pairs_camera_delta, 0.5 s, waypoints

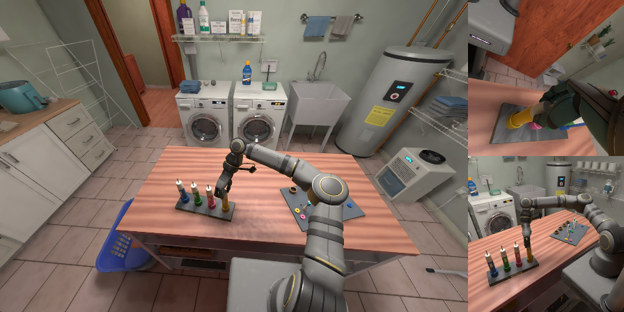R -41 159 660, 0 72 69, -70 49 -52, 21, tips 13 23 105, 20 56 105, 5 56 106. Base. Camera 724, 0 -73 -69

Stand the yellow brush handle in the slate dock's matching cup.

position x=+0 y=+2 z=+1 grip=+7 thumb thumb_x=+0 thumb_y=-4 thumb_z=+0 index index_x=+0 index_y=+4 index_z=+0 middle middle_x=+0 middle_y=+4 middle_z=+0
